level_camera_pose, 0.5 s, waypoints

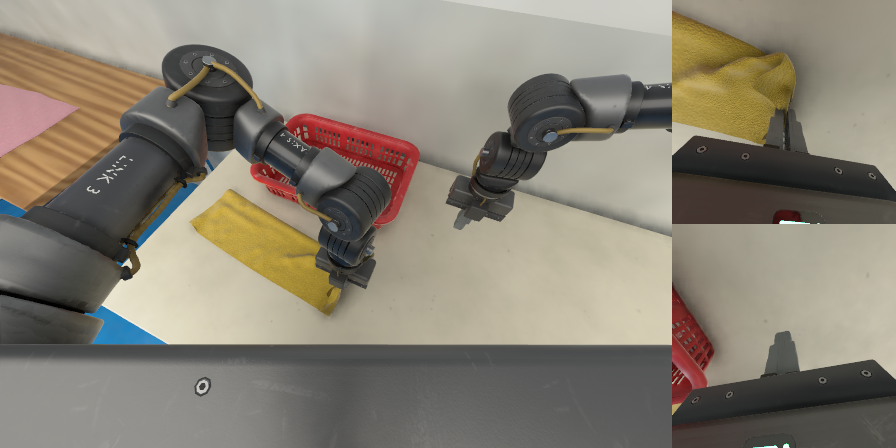R 292 507 319, 0 100 0, 90 -1 -43, 0. L 18 566 200, 0 100 0, 91 0 -42, 4. Base. Head 0 58. Camera 1398, 0 85 53, 100 0 0
R573627330500600500590499457000 L504642300500600500591500458004 B500500500 E500500

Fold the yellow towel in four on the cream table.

R575626330 L518642294500600500591500459000
